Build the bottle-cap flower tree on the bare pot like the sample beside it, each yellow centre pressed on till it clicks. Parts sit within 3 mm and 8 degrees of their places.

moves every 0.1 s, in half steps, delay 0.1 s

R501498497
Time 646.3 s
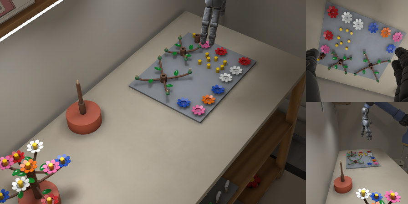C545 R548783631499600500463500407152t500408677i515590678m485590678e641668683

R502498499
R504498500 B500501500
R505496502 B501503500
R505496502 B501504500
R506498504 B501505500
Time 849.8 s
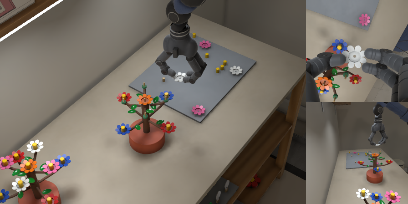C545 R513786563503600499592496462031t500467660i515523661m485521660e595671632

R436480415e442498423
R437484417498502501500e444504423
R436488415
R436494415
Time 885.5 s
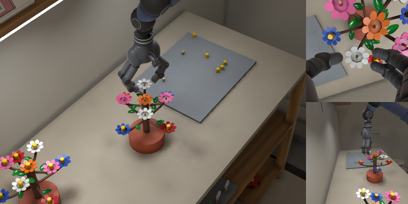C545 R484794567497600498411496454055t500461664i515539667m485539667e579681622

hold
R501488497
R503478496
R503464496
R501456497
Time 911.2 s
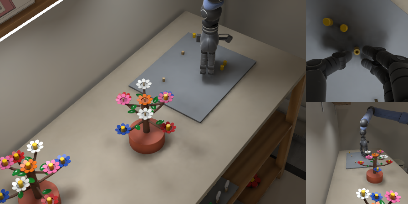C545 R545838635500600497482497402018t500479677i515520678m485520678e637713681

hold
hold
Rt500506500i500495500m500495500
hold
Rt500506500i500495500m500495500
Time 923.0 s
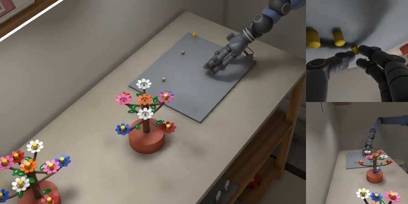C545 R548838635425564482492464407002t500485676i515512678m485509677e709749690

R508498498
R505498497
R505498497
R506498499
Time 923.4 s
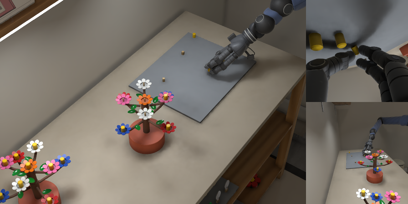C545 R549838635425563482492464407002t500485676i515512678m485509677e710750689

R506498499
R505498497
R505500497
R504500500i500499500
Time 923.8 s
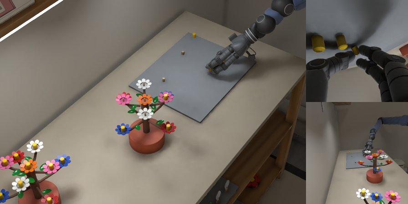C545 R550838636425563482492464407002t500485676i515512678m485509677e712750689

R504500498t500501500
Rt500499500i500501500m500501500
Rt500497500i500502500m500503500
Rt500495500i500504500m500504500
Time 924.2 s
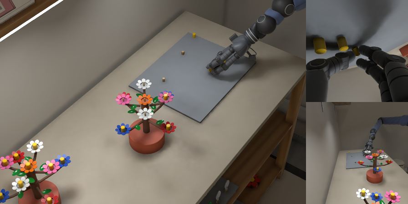C545 R551839636425563482492464407003t500485676i515512678m485509677e712750689

Rt500495500i500506500m500506500
Rt500494500i500508499m500509500
Ri500506500m500508501
Rm500506501
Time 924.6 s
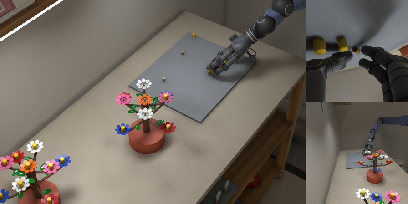C545 R551839636425563482492464407016t500479676i515519678m485517677e712750689

hold
Rm500502500
R502490499
R504486498
R504490498
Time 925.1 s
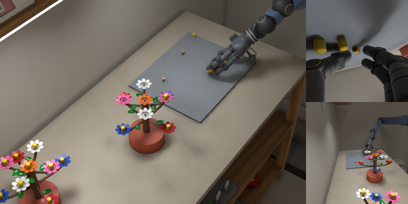C545 R551838636425563482492464407021t500477676i515521678m485521678e713750689

hold
R501496497
hold
R501494497
R504486498
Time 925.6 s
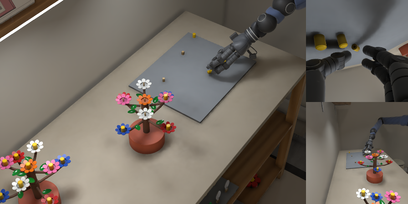C545 R551837636425563482492464407021t500477676i515521678m485521678e713750689

R508474498
R511466499
R509464500
R507476501
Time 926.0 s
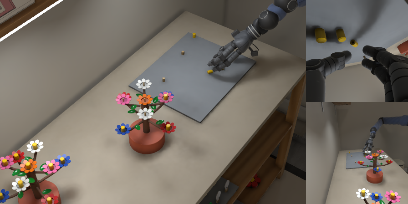C545 R553833636425563482492464407021t500477676i515521678m485521678e716750688

hold
hold
hold
R498496496500500496500t500501500i500498500m500499500
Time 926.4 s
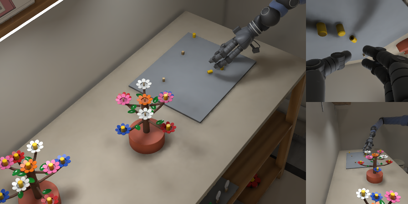C545 R553830636425563482492464407021t500477676i515521678m485521678e718750687

R496496495501498493500t500502499i500498499
R494496496504498489500t500501500
R494496496505498487500i500501500
R494494496504498485500
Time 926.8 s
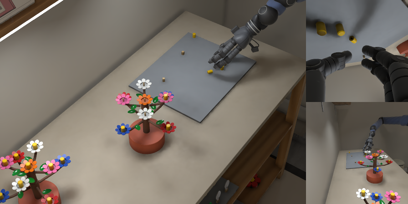C545 R552830636428567482491465407019t500478676i515519678m485521678e714749688

R496496497505496482500
R496498495505496478500e443468509
R494498496506496475500
R491498495507496472500
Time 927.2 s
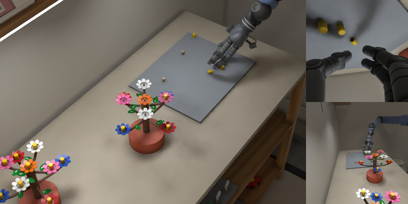C545 R552830636438576482489469405020t500478676i515521678m485521678e704744691

R491500495509496472500
R491496495510494469500e403452501
R491498495511494466500
R489498494511494466500
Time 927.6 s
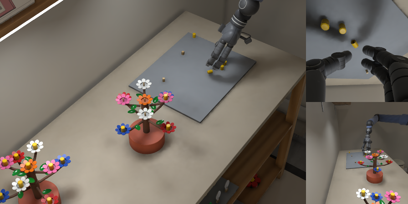C545 R550831635456588484488477404020t500478676i515521678m485521678e685735692

R489500494511494466500
R490500494512496468500
R490500494512496468500
R491500495512494470500
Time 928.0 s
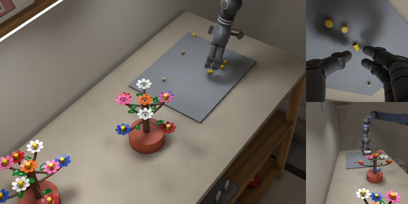C545 R548832635479597490487487402020t500478676i515521678m485521678e661725689

R493502494510494475500
R492504493507496481500
R493506494506498489500
hold
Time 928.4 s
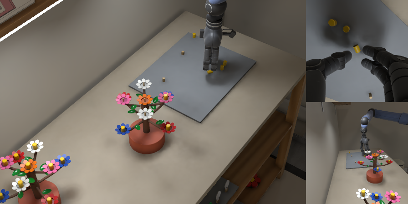C545 R547833635497600496489495401020t500478676i515521678m485521678e642719684

hold
R501498497500500500500
hold
hold
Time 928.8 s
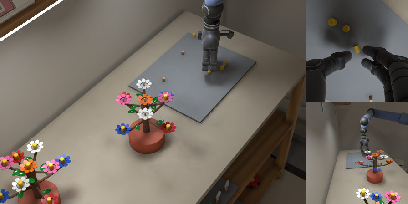C545 R546833634499600497489497401020t500478676i515521678m485521678e639718683

R499508498
R499518498
R499520498e494508501
R501514497
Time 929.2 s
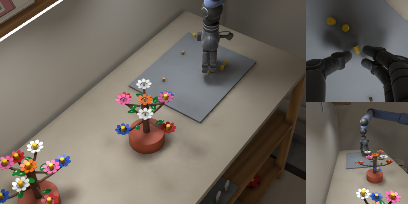C545 R546836634499600497489497401020t500478676i515521678m485521678e639719683

R501510497
R502508499
R502504499
R501502497
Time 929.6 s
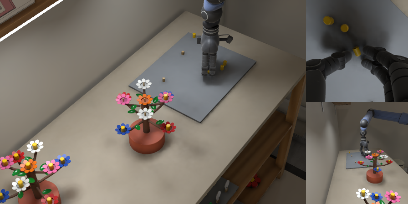C545 R546839635500600497489497401020t500478676i515521678m485521678e638720683

R501500497
hold
Rt500504500i500495500m500496500
hold
Rt500504500i500495500m500496500
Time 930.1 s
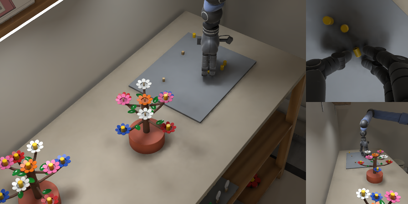C545 R546840635499600497489497401019t500478676i515520678m485520678e638720683

Rt500504500i500495500m500495500
Rt500504500i500495500
Rt500504500i500495500m500495500
Rt500504500i500495500m500495500
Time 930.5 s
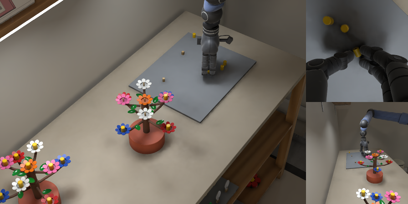C545 R546840635499600497489497401008t500484676i515514678m485515678e638720683

Rt500499500i500499500m500495500
Rt500499500i500500499m500495500
Rt500502500i500497499m500500499
Rt500504499i500496499m500500499
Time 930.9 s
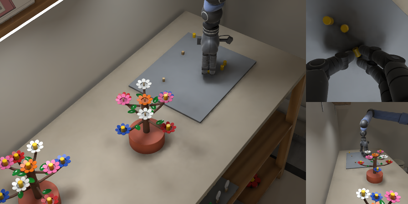C545 R546840634499600497489497401004t500484676i515512679m485509678e638720683

hold
hold
hold
R501496497
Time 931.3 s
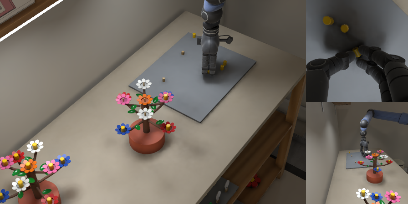C545 R546840635499600497489497401002t500486676i515512679m485509677e638720683

R501492497
R501486497
R501480497
R501480497i500498499
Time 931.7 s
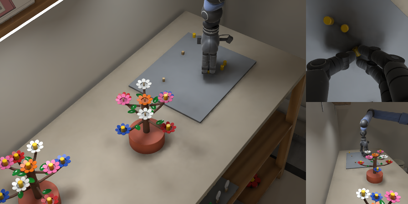C545 R546839634499600497489497401001t500487676i515511678m485509677e638720683

Rt500501500
Rt500501501i500498500m500499501
Rt500503501m500497501
Rt500503501
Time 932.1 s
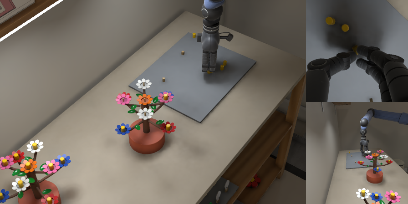C545 R546836634499600497489497401000t500488676i515508677m485509677e639719683

R502494499t500501500m500499500
R502490499t500503499i500497500m500498499
R501490497t500501499i500499500m500500499
R501492497t500495500i500505500m500506500
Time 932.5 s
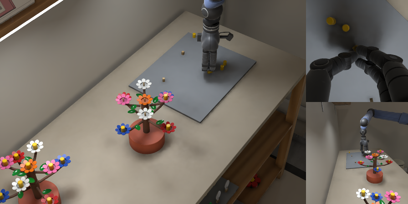C545 R546836635499600497489497401000t500491676i515507678m485507678e639719683

R501494497t500489500i500512500m500512500
Rt500487501i500514501m500513501
R501496497t500491500i500510500
hold
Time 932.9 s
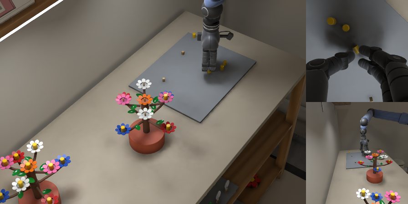C545 R546835635499600497489497401010t500482676i515515678m485516678e639719683

Ri500502500
hold
hold
R496506497500496500500t500501500i500499500m500498500
R494514496500494500500t500503499i500498499m500497499
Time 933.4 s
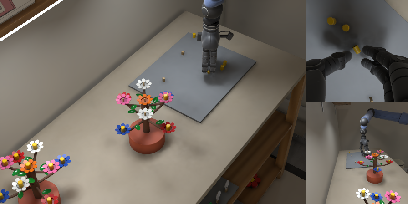C545 R546835635499600497489497401019t500478676i515520678m485520678e639719683

R496516495500494500500t500501500i500499500m500498500
R498512496498492501500t500502499i500498499m500498499
R501506497t500500501i500500501m500501500
R502502499500498500500
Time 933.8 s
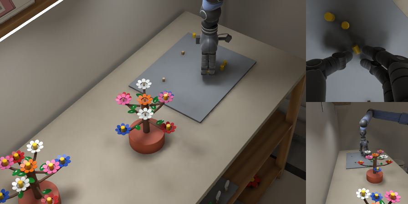C545 R545839634500600496495496400016t500480676i515519678m485518678e637720683

R501502497500498500500
R501502497
R501502497500498500500
R501504497
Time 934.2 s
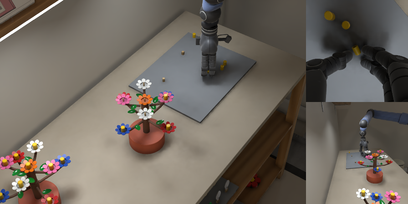C545 R545840634500600496496496400016t500480677i515519679m485519678e637721683

hold
Rt500499500
hold
hold
R501500497e503498501
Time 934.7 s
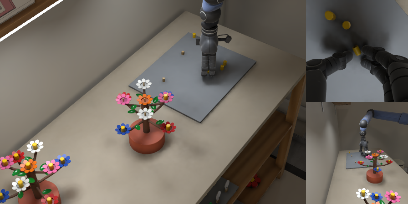C545 R545840634500600496497496400016t500480676i515519679m485519678e637721683

R501496497t500502501i500494499m500496500
Rt500503501
Rt500504500i500494499m500496500
Rt500505500i500495500m500495500
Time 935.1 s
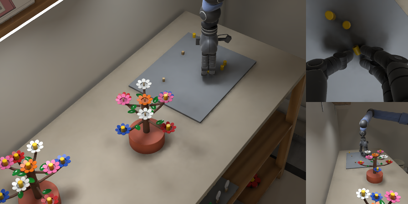C545 R545840634500600496497496400010t500482677i515515678m485516678e637720683

Rt500505500i500496500
Rt500505500i500496500m500495500
Rt500499500i500501500m500495500
Rm500495500
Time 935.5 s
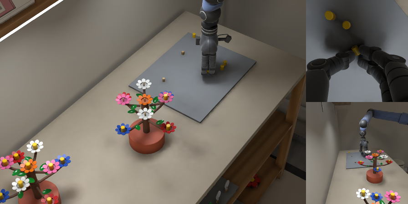C545 R545840634500600496497496400003t500486677i515512678m485511678e637720683

Rt500503499i500498499m500500499
hold
Rm500502500
hold
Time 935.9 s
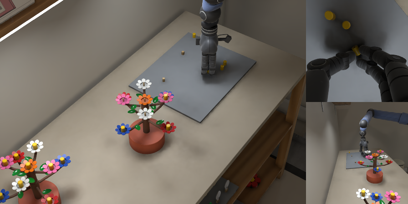C545 R545840634500600496497496400002t500486677i515513678m485509677e637720683

hold
R501492497
R501488497
R501484497
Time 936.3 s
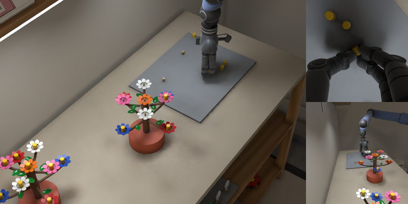C545 R545839634500600496497496400002t500487677i515513678m485510678e637720683

R501484497
R501488497
hold
hold
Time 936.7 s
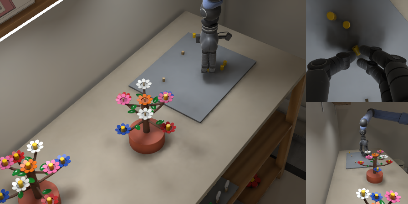C545 R545837634500600496497496400002t500487677i515513678m485510678e638719683

R503496496499502503500
R504494494495506509500
R505490491492512517500
R507488486490516525500
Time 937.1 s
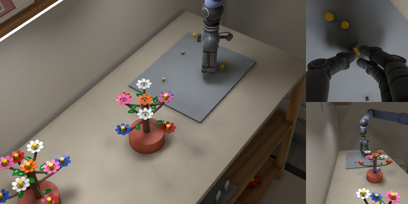C545 R545836634495600494494493400002t500487677i515513678m485510678e641720684

R508486483489518529500
R508488483489518529500
R505488482488518532500
R507492481488518532500
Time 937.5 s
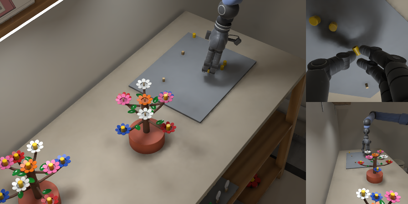C545 R546834630473596489483484403002t500487677i515513678m485510678e658727689

R509494481490520531500
R509494481493520532500e586538508
R509498481494518534500
R508500479496518533500
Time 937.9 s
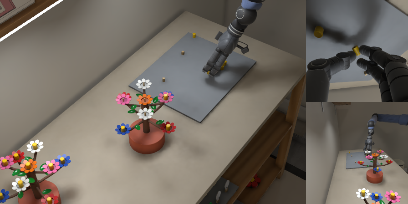C545 R546833626450586489474473407002t500487677i515513678m485510678e677735692

R508504479496518533500
R507506477496518533500
R508506479498518534500
R507506477500518533500
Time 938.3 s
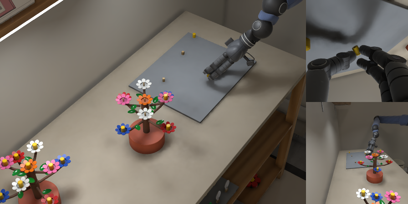C545 R547834622430571495469464412002t500487677i515513678m485510678e690744692

R506508480501518530500
R506508480501516530500
R506506484500512524500
R505504491501508517500
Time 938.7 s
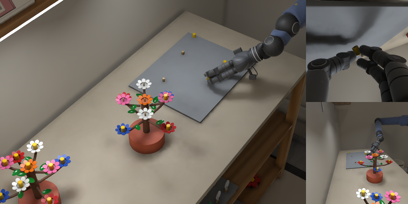C545 R548836619417555506466458416002t500487677i515513678m485510678e695752692

R502506495502504510500
R501510497
R501508497e500502500
R501506497e500500500
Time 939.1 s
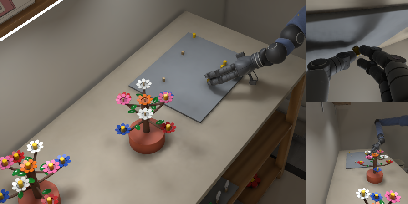C545 R548837618414550509466457417002t500487677i515513678m485510678e695756692

R503502496501500502500e500502500
R505502496e506502499
R505500496
R505498497
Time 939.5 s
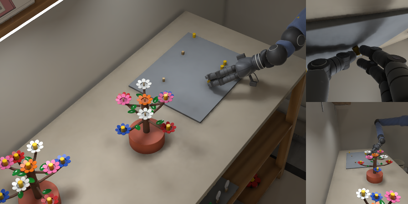C545 R549839618414550509466457417002t500487677i515513678m485510678e694756692

R505498497
R505500497
R505500496
R503498496
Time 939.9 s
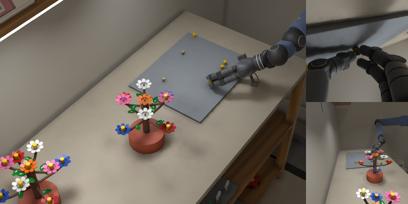C545 R550839618414550509466457416002t500487677i515513678m485510678e695757692

hold
hold
Rt500501500
R501496497t500501500i500499500
R501494497t500499500i500501500m500501500
